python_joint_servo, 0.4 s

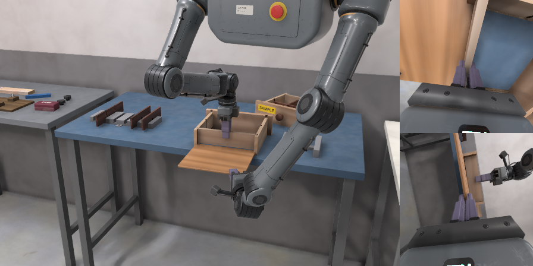R joints -33 -4 -52 40 15 71 77, 0 106 10, 76 65 1, 0 0 100, 5. L joints -43 2 -3 126 5 -82 -76, 184 237 65, 0 0 -100, 97 25 0, 11. Torso joints 662. Base. Camera -1108 -471 654, 78 50 -37, 54 -84 -1
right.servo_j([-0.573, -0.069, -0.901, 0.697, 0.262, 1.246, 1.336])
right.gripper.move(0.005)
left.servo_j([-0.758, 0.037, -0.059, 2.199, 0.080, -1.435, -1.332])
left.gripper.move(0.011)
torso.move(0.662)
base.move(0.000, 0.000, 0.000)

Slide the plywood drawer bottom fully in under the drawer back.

right.servo_j([-0.516, -0.058, -0.901, 0.792, 0.236, 1.130, 1.349])
right.gripper.move(0.000)
left.servo_j([-0.759, 0.038, -0.059, 2.194, 0.080, -1.433, -1.332])
left.gripper.move(0.000)
